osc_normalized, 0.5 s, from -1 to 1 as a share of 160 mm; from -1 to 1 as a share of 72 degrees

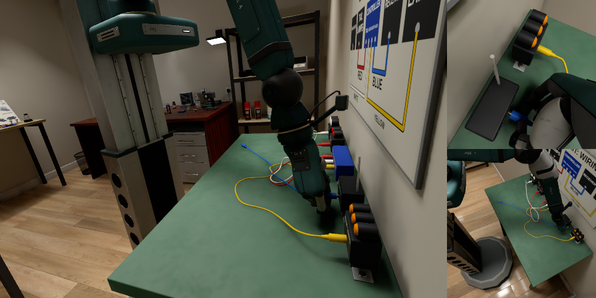R 629 -73 27, 23 56 -80, 16 -83 -53, 0, tips 16 38 105, 18 58 107, 7 45 63. Base. Camera 716 -506 298, -58 75 -33, 81 57 -12

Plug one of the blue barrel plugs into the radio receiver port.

[0.055, 0.010, 0.000, -0.004, -0.009, -0.003, 1.00, 0.000, 0.000, 0.000, 0.000, 0.000, 0.000, 0.000, 0.000, 0.000, 0.000, 0.000, 0.000]
